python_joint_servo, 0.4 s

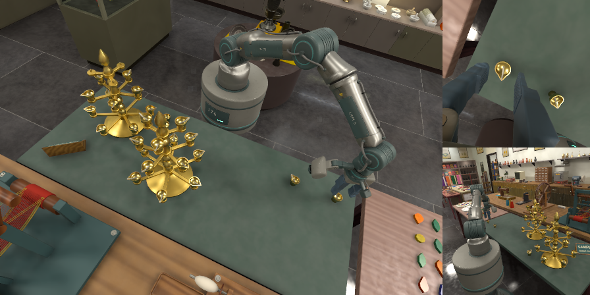R joints -67 55 66 -1 60 -139, 303 639 79, 0 -2 -100, 44 -90 2, 51. Torso joints 158. Base. Camera 921 423 878, -53 -25 -81, -54 84 9
arm.servo_j([-1.171, 0.954, 1.153, -0.009, 1.052, -2.425])
arm.gripper.move(0.051)
torso.move(0.158)
base.move(0.000, 0.000, 0.000)

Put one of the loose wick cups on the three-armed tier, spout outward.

arm.servo_j([-1.181, 0.999, 1.123, -0.009, 1.036, -2.508])
